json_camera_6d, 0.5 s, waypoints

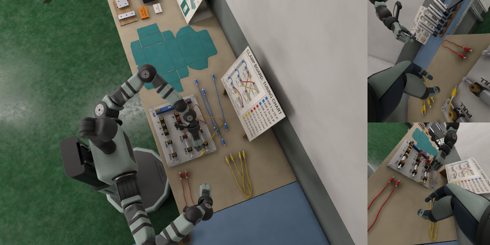R 94 342 1367, 4 34 94, 12 -93 33, 13, tips 13 21 105, 13 58 106, 5 37 62, -8 34 55. L 77 132 1512, 21 47 86, -22 -83 51, 12, tips 13 -21 105, 13 -57 106, 5 -36 62, -8 -34 55. Base. Camera 2408, -4 -34 -94
{"right": {"position": [0.094, 0.342, 1.367], "rotation": [-0.992, -0.102, 0.076, 0.122, -0.935, 0.333], "gripper": 0.013, "thumb": [0.013, 0.021, 0.105], "index": [0.013, 0.058, 0.106], "middle": [0.005, 0.037, 0.062], "ring": [-0.008, 0.034, 0.055]}, "left": {"position": [0.077, 0.132, 1.512], "rotation": [-0.951, 0.299, 0.073, -0.222, -0.831, 0.510], "gripper": 0.012, "thumb": [0.013, -0.021, 0.105], "index": [0.013, -0.057, 0.106], "middle": [0.005, -0.036, 0.062], "ring": [-0.008, -0.034, 0.055]}, "base": [0.000, 0.000, 0.000]}

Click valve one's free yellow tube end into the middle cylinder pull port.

{"right": {"position": [0.093, 0.341, 1.366], "rotation": [-0.992, -0.102, 0.076, 0.122, -0.935, 0.333], "gripper": 0.013, "thumb": [0.013, 0.021, 0.104], "index": [0.012, 0.058, 0.105], "middle": [0.005, 0.037, 0.063], "ring": [-0.008, 0.034, 0.055]}, "left": {"position": [0.097, 0.155, 1.552], "rotation": [-0.749, 0.481, -0.456, -0.646, -0.682, 0.341], "gripper": 0.012, "thumb": [0.013, -0.022, 0.105], "index": [0.013, -0.057, 0.106], "middle": [0.005, -0.036, 0.062], "ring": [-0.008, -0.034, 0.055]}, "base": [0.001, 0.001, 0.000]}
